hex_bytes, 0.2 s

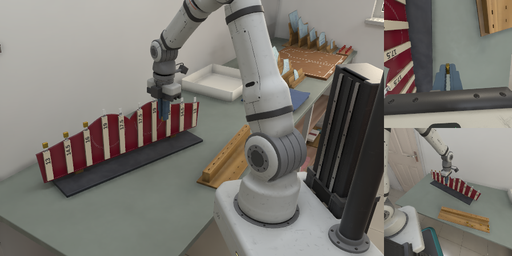R -73 547 1144, 0 100 0, 77 0 -63, 6. Base. Camera 768, 2 46 89, 100 -4 0

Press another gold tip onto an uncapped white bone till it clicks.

6416AC70D8057F2858FF3800800800
